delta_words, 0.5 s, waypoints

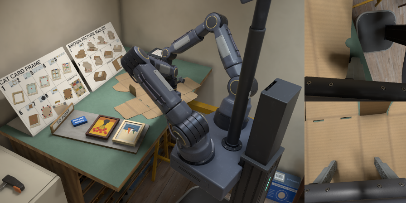R 20 906 1382, -33 91 -24, -60 0 80, 90. L 101 910 1186, 9 99 -11, 59 -14 -80, 0. Base. Camera 1803, 0 58 81, 100 0 0

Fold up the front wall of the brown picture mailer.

R right 1 down 11 near 1 tipaway 0 open 1 L left 7 up 4 away 9 tipaway 0 open 1 B500500500
